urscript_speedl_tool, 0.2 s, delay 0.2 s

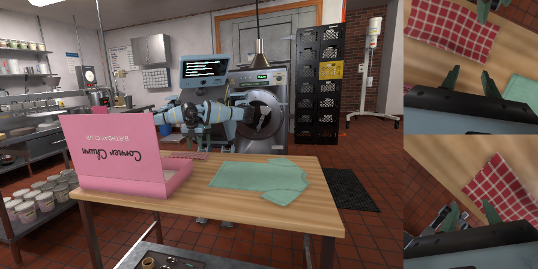R -11 385 1305, 10 98 -16, -79 -2 -61, 53. L -61 349 1165, 4 98 21, 98 1 -21, 50. Base. Camera 436, -2 24 97, 100 7 0

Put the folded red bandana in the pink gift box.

speedl(in_tool([-0.031, 0.048, 0.000, -0.12, 0.00, 0.64]), a=5) # right
rq_move(135) # right
speedl(in_tool([0.019, -0.050, 0.025, 0.00, 0.04, 0.11]), a=5) # left
rq_move(138) # left
set_base([0.000, 0.000, 0.00])
